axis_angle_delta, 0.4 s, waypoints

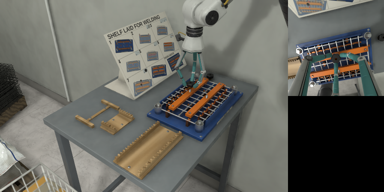R 112 -585 95, 0 0 -100, -99 12 0, 31, tips 0 -22 202, 19 11 203, -19 11 202. Base. Camera 522 266 640, -20 -81 -55, -96 26 -3

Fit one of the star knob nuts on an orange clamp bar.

position: 0.3 0.4 0.0; rotation: 0.28 -0.18 0.94 1.1; gripper: 1.6; thumb: 0.0 0.6 -0.1; index: -0.6 -0.4 -0.1; middle: 0.6 -0.4 -0.2
base: 0.0 0.0 0.0
